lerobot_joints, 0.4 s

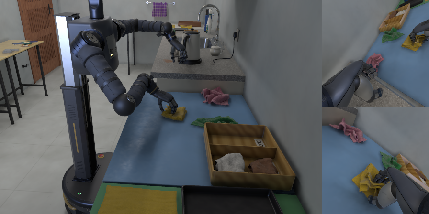R joints 46 31 -87 122 3 -89 88, 432 -44 27, 14 4 -99, 99 1 14, 40, tips 15 21 124, 21 76 125, 4 76 125, -12 78 122, -28 75 109. L joints 57 84 -55 126 82 -58 12, 447 301 213, -1 0 -100, -86 51 1, 36, tips 14 -21 124, 21 -72 125, 4 -72 125, -13 -73 122, -28 -75 109. Torso joints 686. Base. Camera 558 -1333 670, -11 89 -43, 99 14 2
{"right_j1.pos": 45.9, "right_j2.pos": 30.8, "right_j3.pos": -86.6, "right_j4.pos": 122.1, "right_j5.pos": 2.8, "right_j6.pos": -89.5, "right_j7.pos": 88.2, "right_grip.pos": 41, "right_thumb_x.pos": 14.6, "right_thumb_y.pos": 20.8, "right_thumb_z.pos": 124.4, "right_index_x.pos": 21.3, "right_index_y.pos": 75.5, "right_index_z.pos": 125.1, "right_middle_x.pos": 4.1, "right_middle_y.pos": 75.7, "right_middle_z.pos": 125.2, "right_ring_x.pos": -12.3, "right_ring_y.pos": 77.5, "right_ring_z.pos": 121.6, "right_little_x.pos": -27.8, "right_little_y.pos": 74.6, "right_little_z.pos": 109.1, "left_j1.pos": 56.7, "left_j2.pos": 84.2, "left_j3.pos": -54.5, "left_j4.pos": 125.5, "left_j5.pos": 82.1, "left_j6.pos": -57.6, "left_j7.pos": 11.6, "left_grip.pos": 38, "left_thumb_x.pos": 14.5, "left_thumb_y.pos": -21.1, "left_thumb_z.pos": 123.7, "left_index_x.pos": 21.0, "left_index_y.pos": -72.4, "left_index_z.pos": 125.0, "left_middle_x.pos": 3.8, "left_middle_y.pos": -72.4, "left_middle_z.pos": 125.1, "left_ring_x.pos": -12.6, "left_ring_y.pos": -72.6, "left_ring_z.pos": 122.0, "left_little_x.pos": -27.9, "left_little_y.pos": -74.9, "left_little_z.pos": 109.2, "t1.pos": 685.9, "forward.pos": 0.0, "left.pos": 0.0, "turn_left.pos": 0.0}

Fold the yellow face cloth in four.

{"right_j1.pos": 47.6, "right_j2.pos": 31.8, "right_j3.pos": -84.9, "right_j4.pos": 125.9, "right_j5.pos": 5.6, "right_j6.pos": -91.3, "right_j7.pos": 85.7, "right_grip.pos": 39, "right_thumb_x.pos": 14.8, "right_thumb_y.pos": 20.9, "right_thumb_z.pos": 124.4, "right_index_x.pos": 21.3, "right_index_y.pos": 73.5, "right_index_z.pos": 126.0, "right_middle_x.pos": 4.1, "right_middle_y.pos": 73.7, "right_middle_z.pos": 125.2, "right_ring_x.pos": -12.3, "right_ring_y.pos": 73.6, "right_ring_z.pos": 121.3, "right_little_x.pos": -27.8, "right_little_y.pos": 74.4, "right_little_z.pos": 109.1, "left_j1.pos": 56.7, "left_j2.pos": 84.2, "left_j3.pos": -54.5, "left_j4.pos": 125.6, "left_j5.pos": 82.1, "left_j6.pos": -57.6, "left_j7.pos": 11.6, "left_grip.pos": 38, "left_thumb_x.pos": 14.6, "left_thumb_y.pos": -20.9, "left_thumb_z.pos": 123.8, "left_index_x.pos": 20.9, "left_index_y.pos": -72.5, "left_index_z.pos": 125.0, "left_middle_x.pos": 3.8, "left_middle_y.pos": -72.4, "left_middle_z.pos": 125.0, "left_ring_x.pos": -12.6, "left_ring_y.pos": -72.7, "left_ring_z.pos": 121.9, "left_little_x.pos": -27.8, "left_little_y.pos": -75.4, "left_little_z.pos": 109.2, "t1.pos": 685.9, "forward.pos": 0.0, "left.pos": 0.0, "turn_left.pos": 0.0}
